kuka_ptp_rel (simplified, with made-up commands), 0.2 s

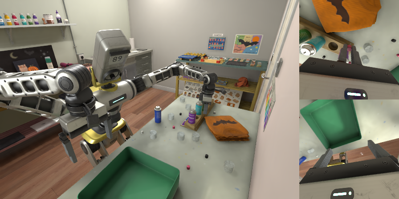R joints -10 134 33 101 -44 96 -150, 358 -298 312, 0 0 -100, 0 -100 0, 110. L joints 119 62 -115 90 -77 91 44, 460 372 136, 1 0 -100, 32 -95 0, 14. Torso joints 315. Base. Camera 718 -447 632, -58 68 -45, 77 64 -4

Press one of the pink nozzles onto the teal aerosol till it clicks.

R: PTP_REL {A1 -0.03, A2 -0.02, A3 -0.02, A4 0.06, A5 -0.03, A6 -0.06, A7 0.02}
L: PTP_REL {A1 3.26, A2 6.67, A3 0.53, A4 2.12, A5 -1.74, A6 4.40, A7 -3.66}
L: GRIP(0.0)
